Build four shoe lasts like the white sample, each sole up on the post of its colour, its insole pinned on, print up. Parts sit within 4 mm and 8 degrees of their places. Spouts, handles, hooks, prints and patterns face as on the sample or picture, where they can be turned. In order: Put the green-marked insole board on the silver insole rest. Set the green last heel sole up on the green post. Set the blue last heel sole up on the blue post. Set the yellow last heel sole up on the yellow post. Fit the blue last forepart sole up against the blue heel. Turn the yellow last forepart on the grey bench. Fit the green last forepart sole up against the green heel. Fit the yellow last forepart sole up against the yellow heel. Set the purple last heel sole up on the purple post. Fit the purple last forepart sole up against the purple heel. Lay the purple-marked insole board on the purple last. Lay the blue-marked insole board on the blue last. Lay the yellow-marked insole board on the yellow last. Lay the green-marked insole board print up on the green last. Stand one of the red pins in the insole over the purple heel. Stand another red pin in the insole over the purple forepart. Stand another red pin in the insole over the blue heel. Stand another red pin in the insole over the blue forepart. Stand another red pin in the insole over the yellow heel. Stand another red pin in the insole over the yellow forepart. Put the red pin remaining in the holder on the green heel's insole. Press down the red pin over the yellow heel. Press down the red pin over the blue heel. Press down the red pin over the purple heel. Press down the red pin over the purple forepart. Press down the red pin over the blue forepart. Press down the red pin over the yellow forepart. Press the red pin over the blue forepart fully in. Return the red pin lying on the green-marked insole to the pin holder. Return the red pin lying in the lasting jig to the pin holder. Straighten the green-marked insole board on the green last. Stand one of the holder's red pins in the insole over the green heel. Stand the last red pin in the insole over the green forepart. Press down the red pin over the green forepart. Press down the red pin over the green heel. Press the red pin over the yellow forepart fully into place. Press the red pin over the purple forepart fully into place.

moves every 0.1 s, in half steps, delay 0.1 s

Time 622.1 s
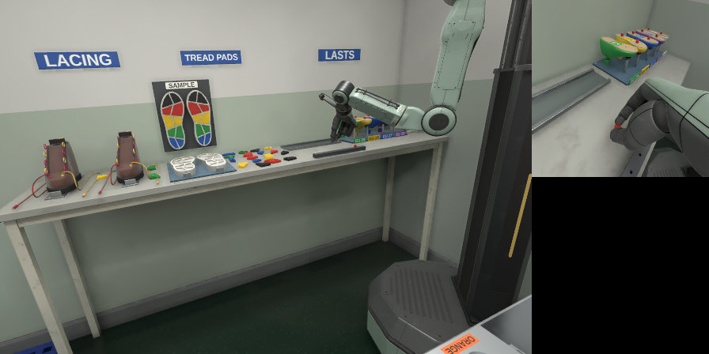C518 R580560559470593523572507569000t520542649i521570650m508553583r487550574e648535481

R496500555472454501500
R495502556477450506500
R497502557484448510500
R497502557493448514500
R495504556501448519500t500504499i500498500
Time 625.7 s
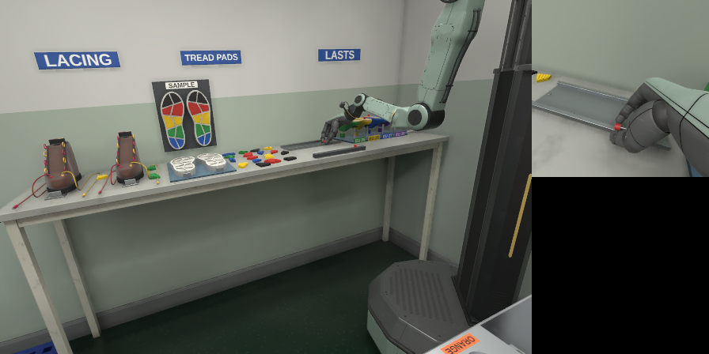C518 R576569595454587485465498594005t519539649i521574650m508552588r487549578e647534497

Rm500501501r500500501
hold
R500500500501500498500
R498500499503500495500
R496498498506500488500
R495498497511498474500
R491496495515498463500
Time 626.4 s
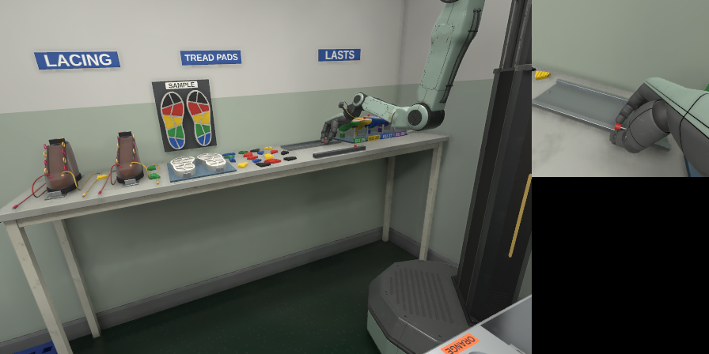C518 R576569595458590487465497594005t519539649i521574650m508553589r487549579e647534497

R489496494518500457500
R489498494518500453500
R488498496520498449500
R488498496520498449500
R487500495521498452500
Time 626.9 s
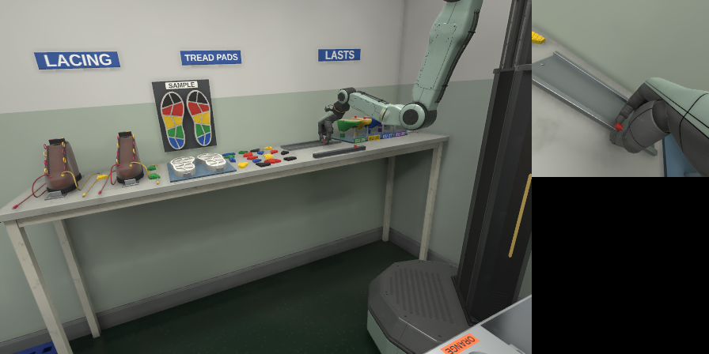C518 R575569594498600502463497593005t519539649i521574650m508553589r487549579e640533498

R487502495521498452500
R489502494520500449500
R491504495520500449500
R488506496521498450500
R490506497521498452500
